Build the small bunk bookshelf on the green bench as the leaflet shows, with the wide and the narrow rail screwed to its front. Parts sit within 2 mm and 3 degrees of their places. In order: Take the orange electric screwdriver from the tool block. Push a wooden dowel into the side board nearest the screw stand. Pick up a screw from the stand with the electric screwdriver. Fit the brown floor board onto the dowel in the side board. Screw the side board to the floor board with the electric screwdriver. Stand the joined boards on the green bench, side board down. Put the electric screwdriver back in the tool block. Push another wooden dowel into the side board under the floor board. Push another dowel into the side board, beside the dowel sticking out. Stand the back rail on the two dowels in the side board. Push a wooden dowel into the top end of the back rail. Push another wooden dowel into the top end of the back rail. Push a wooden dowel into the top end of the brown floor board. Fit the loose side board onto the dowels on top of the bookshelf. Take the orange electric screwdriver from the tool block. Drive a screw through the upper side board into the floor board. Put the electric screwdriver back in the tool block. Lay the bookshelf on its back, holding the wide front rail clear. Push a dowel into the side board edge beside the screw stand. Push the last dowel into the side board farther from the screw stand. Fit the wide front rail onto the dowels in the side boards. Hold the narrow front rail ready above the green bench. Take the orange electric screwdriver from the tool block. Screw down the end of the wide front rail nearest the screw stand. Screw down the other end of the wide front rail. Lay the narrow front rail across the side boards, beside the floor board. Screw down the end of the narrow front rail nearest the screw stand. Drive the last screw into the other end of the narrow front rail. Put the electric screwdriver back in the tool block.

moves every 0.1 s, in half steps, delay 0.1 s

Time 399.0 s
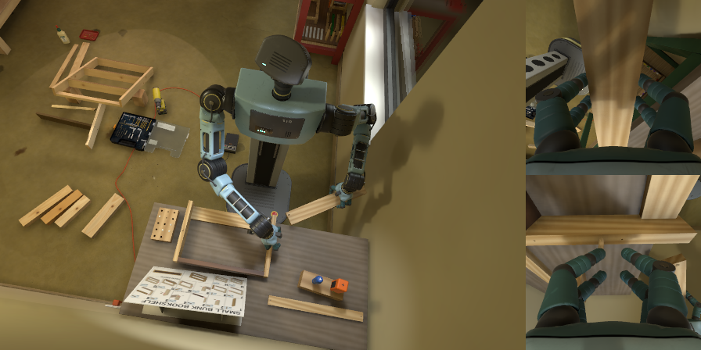C566 R539840319536593496515498599020t519482630i519518631m481518631r481482631e470786379 L618848373500600501540501408056t519536631i519463631m481463631r481536631e631776446

R502530504
R502532504t500499501
R502534504
hold
R500526506t500497503
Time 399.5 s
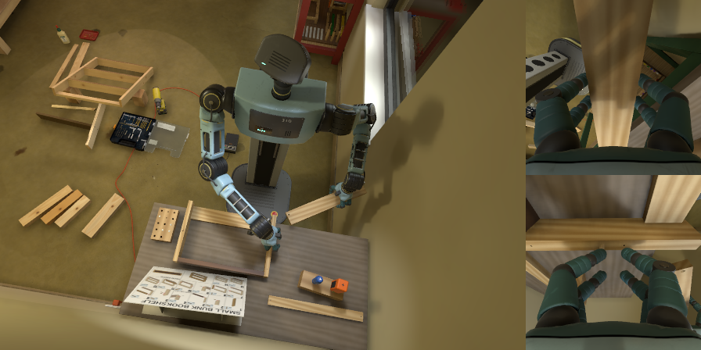C566 R539842318535593495515500599018t518484629i519518631m481518631r481482631e471786380 L618848373500600500540500408056t519536631i519463631m481463631r481536631e631776446

hold
hold
R500500506t501496503 L495488478
R500472506t501496504 L490478454
R499446503t501497503 L484464429
